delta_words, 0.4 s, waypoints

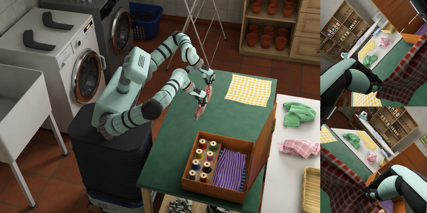R 150 1322 1375, 11 99 -3, 94 -11 -31, 0, tips 12 33 105, 17 42 105, 5 40 106. L 202 1321 1540, 11 99 -4, -95 12 30, 0, tips 14 -32 106, 18 -42 106, 5 -41 106. Base. Camera 1550, -4 69 72, 100 5 0

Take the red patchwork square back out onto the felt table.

R left 7 down 43 away 22 tipaway 1 tipleft 1t503523490i500486493m499492495 L left 6 down 43 away 23 tipaway 1 tipleft 1t501476490i498515493m499508495 B500500500
